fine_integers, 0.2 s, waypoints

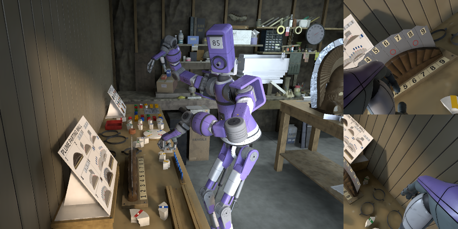R 335 -371 540, 1 1 -100, 100 0 1, 96, tips 15 -12 123, 21 106 124, 4 106 125, -13 107 122. L 460 68 151, 8 -2 -100, -95 29 -8, 12, tips 18 -27 106, 17 -66 108, 6 -43 74, -10 -41 66. Base. Camera 986 1230 737, -41 -87 -28, -90 43 1
33471,-37057,53951,-22211,-22212,-123,9600,1498,-1205,12306,2110,10566,12424,395,10633,12532,-1254,10669,12163,45986,6766,15094,-18423,24815,-988,1209,1757,-2744,10649,1739,-6562,10774,606,-4343,7408,-983,-4056,6552,0,0,0

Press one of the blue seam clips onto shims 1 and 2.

33472,-37067,53955,-22219,-22214,-113,9600,1492,-1200,12307,2112,10562,12425,393,10631,12533,-1256,10666,12164,44363,9829,12946,-18423,24803,-993,588,1750,-3078,10540,1787,-6128,10574,604,-4350,7311,-984,-4056,6457,-5,-1,0
